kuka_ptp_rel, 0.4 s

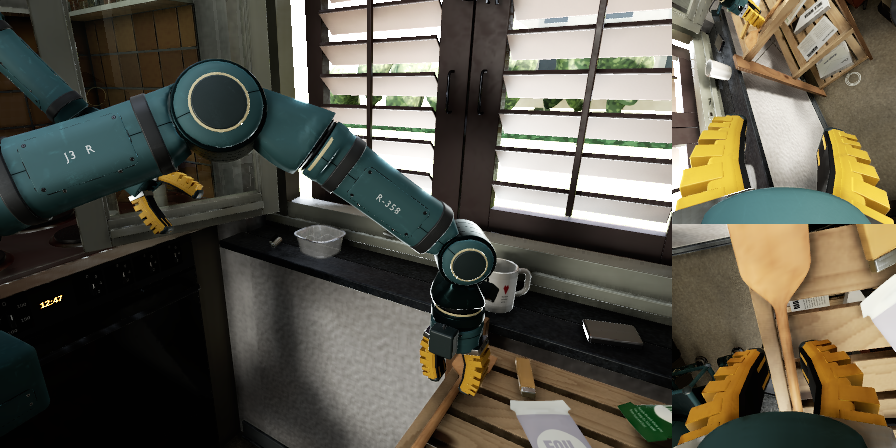R joints 28 56 -40 65 28 52 123, 490 -643 39, 4 1 -100, -11 -99 -1, 29. L joints -33 34 -1 122 96 17 -25, 446 -170 235, 21 -73 -65, -52 48 -70, 58. Torso joints 104. Camera -41 -759 454, 82 47 -33, 49 -87 -2

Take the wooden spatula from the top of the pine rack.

R: PTP_REL {A1 0.31, A2 1.96, A3 -0.81, A4 -3.25, A5 -0.91, A6 2.11, A7 1.69}
R: GRIP(26.8)
L: PTP_REL {A1 -0.42, A2 0.72, A3 0.02, A4 -0.41, A5 -0.53, A6 -0.77, A7 -0.39}
L: GRIP(56.2)
